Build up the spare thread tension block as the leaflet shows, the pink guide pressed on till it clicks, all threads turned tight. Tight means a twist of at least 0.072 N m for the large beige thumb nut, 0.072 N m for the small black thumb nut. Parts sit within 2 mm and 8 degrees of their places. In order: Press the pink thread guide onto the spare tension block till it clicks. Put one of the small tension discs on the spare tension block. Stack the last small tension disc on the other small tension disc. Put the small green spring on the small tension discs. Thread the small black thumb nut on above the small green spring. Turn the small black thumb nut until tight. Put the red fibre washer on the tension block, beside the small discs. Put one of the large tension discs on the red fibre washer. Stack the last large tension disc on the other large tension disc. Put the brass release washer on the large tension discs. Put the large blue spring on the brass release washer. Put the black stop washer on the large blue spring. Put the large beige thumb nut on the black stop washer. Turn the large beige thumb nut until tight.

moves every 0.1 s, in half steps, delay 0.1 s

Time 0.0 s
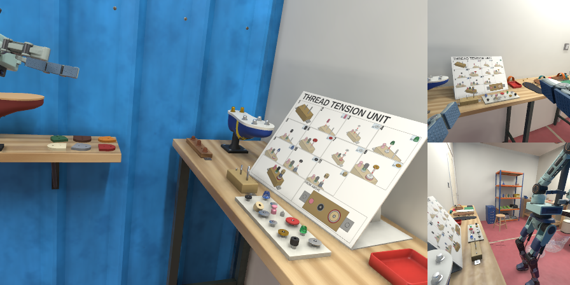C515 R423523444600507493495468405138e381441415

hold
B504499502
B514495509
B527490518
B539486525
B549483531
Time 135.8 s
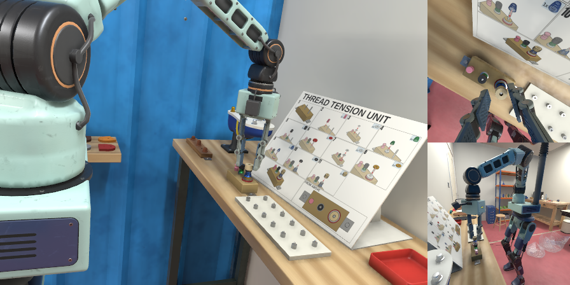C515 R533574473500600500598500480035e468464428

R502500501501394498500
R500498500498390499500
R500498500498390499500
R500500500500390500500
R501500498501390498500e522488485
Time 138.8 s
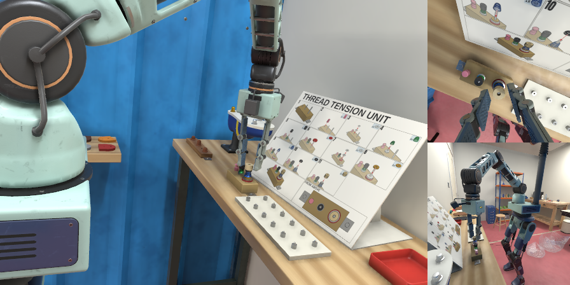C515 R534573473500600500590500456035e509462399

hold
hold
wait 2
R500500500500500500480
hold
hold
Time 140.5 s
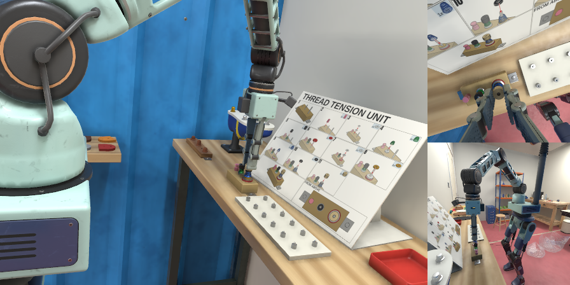C515 R534574473500600500506500400019e503459404

R499500502502610501500e470490521
R499500502502610501500
R497500501500610500500
R497500501499610502500
R497500501501610503500
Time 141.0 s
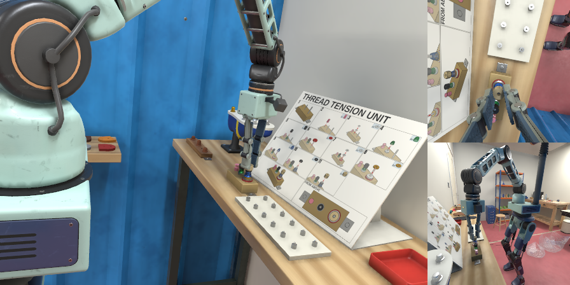C515 R534574473500600500416500446019e495457409

R497500501502610501500
R497500501500608500500
R496500502499608502500
R496500502501610503500
R496500502502608501500e470502521
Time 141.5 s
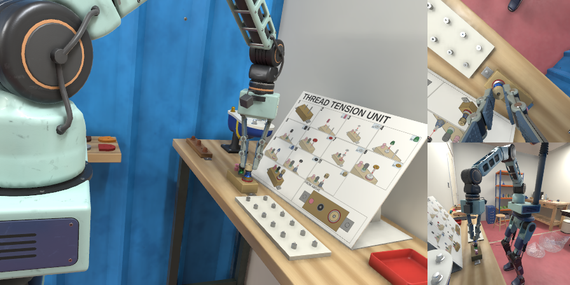C515 R534574473500600500411500546019e488456414

R496500502502608501500
R496500502501610503500
R496500502501610503500
R496502502502608501500
R493502503502608501500
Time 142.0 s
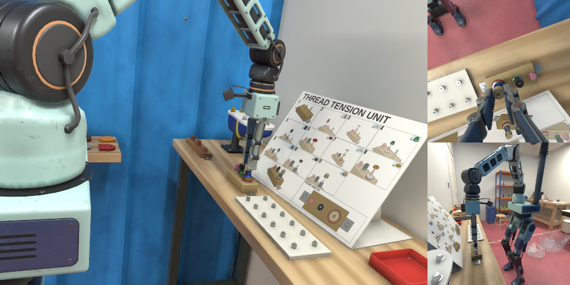C515 R534574473501600500505500600019e481458419

R493502503501610503500
R493502503501610503500
R493502503501610503500e470514524
R493502503501608503500
R493502503501610503500
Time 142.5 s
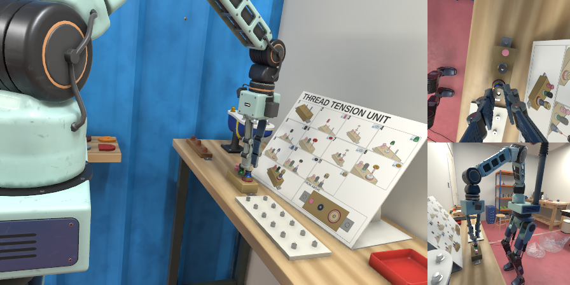C515 R534573473500600500584500554019e473461424

R493502503499608502500
R493502503499610502500
R493502503501610503500
R493502503501584503500
R493502503501538503500
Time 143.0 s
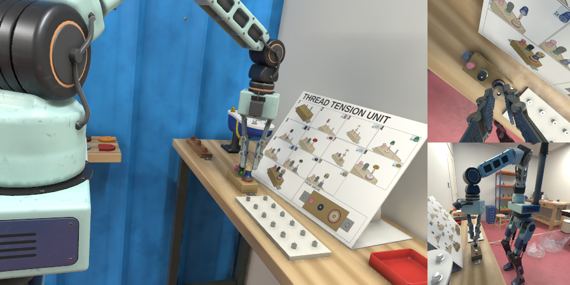C515 R534573473501600500592499461019e468464428

hold
hold
R493502503500500500516
hold
R493502503501498503500
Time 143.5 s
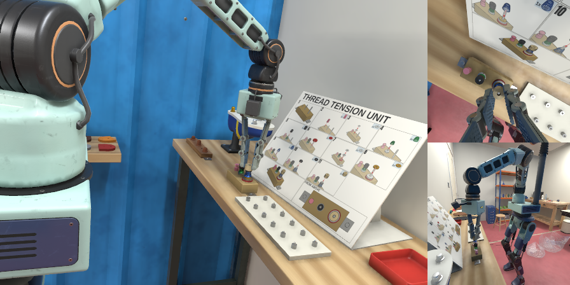C515 R534573473501600500590499456027e467465429

hold
R503502499500490500500
R501502498500452500500
R501500498500412500500
R501498498500396500500e518488488
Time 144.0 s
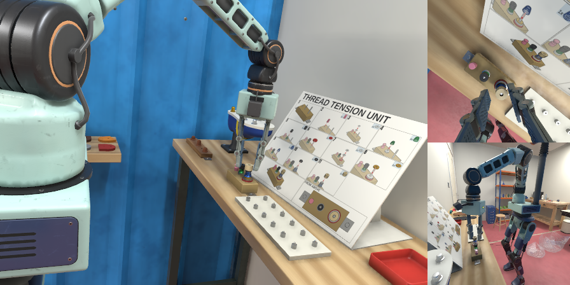C515 R534574473500600500600500491035e470463427

R500498500499392497500
R500500500499390497500
R501500498500388500500
R503500499500390500500
R500500500501392498500
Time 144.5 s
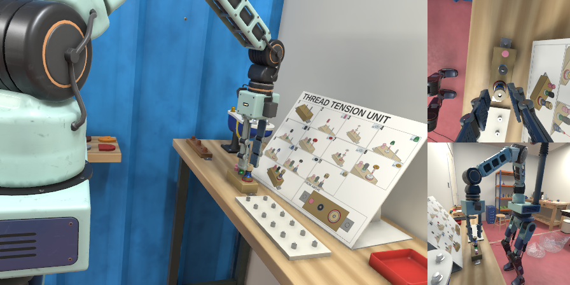C515 R534574473500600500558500582035e476460423

R500498500501392498500
R500498500498390499500
R500500500498392499500
R500500500500392500500
R501500498500390500500
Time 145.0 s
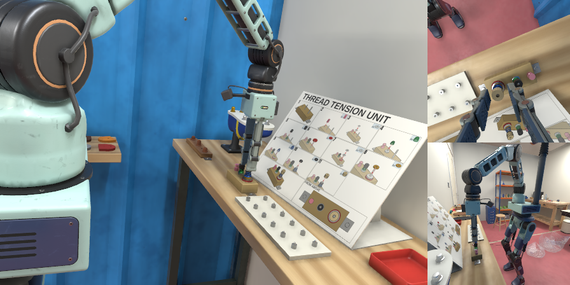C515 R533574473500600500459500591035e483457417

R502500501500390500500
R500500500500392500500
R500500500499390497500
R501500498499390497500e520498484
R500500500500390500500
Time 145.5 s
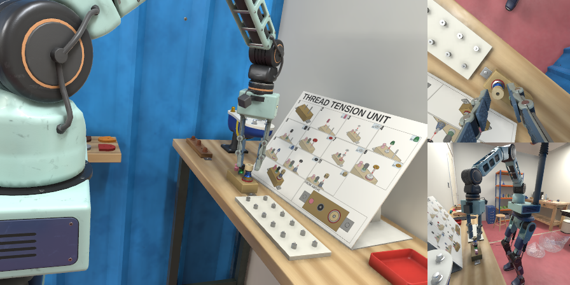C515 R534574473501600500400501510035e490456412

R500500500500390500500
R501500498498390499500
R498500499498392499500
R500500500500390500500
R501502498500392500500
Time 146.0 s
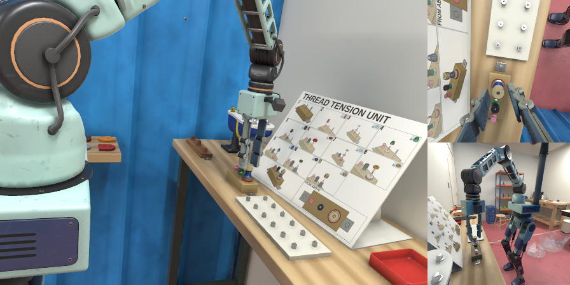C515 R533574473500600500442500418035e498457407

R501502498498392499500
R500500500498390499500
R502500501500392500500
R500500500500392500500
R501500498500392500500e520508484
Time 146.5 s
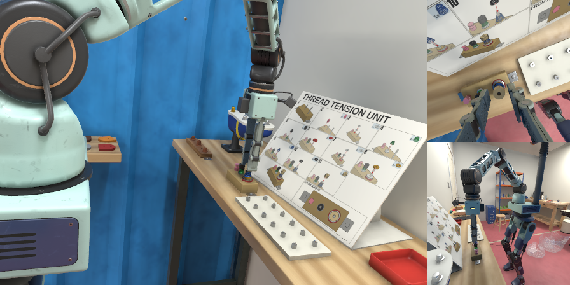C515 R534574473500600500541500409035e505460402

R500500500500390500500
R500502500500396500500
R500500500500436500500
hold
R500500500501498498500
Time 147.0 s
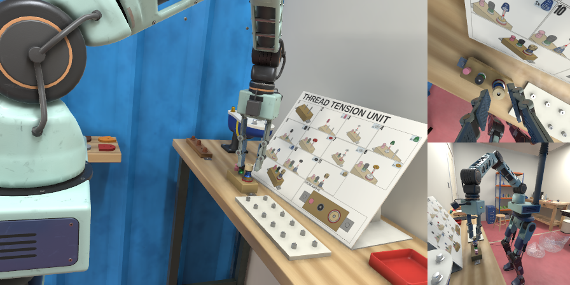C515 R534574473500600500590500457035e509462399

hold
R500500500500500500500
hold
R500500500500500500480
hold
hold
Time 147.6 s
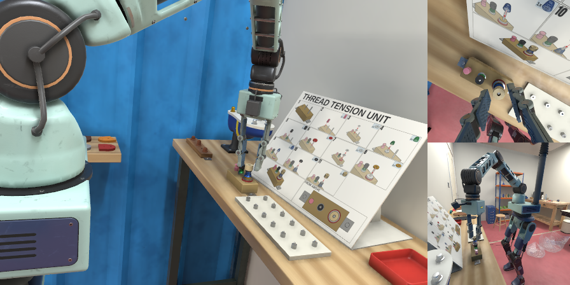C515 R534574473500600500591500457028e509462399

hold
R500500500500508500500
R500500500500546500500
R500500500502588501500
R500500500502606501500
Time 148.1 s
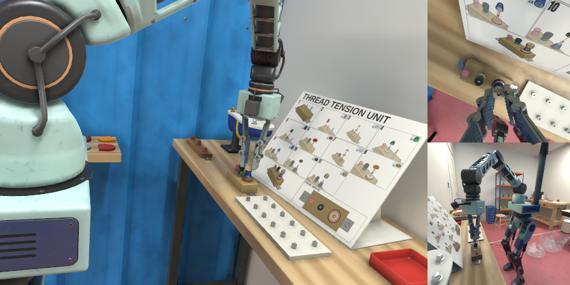C515 R534574473500600500578500437019e507461401

R499500502501610503500
R499500502499608502500
R499500502500608500500
R497500501500608500500
R497500501502610501500
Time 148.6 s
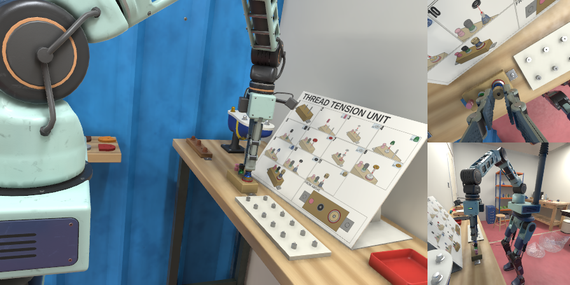C515 R534574473500600500485500401019e500458405

R497500501502610501500
R497500501500610500500
R497500501499608502500
R497500501501608503500e469498522
R497500501502610501500
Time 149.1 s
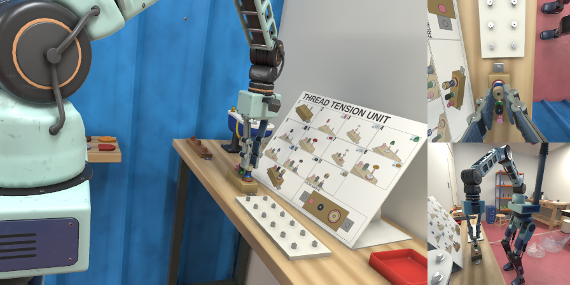C515 R534574473500600500403500474019e493456410

R496500502500610500500
R496500502499608502500
R496500502501608503500
R496500502501610503500
R496500502502610501500
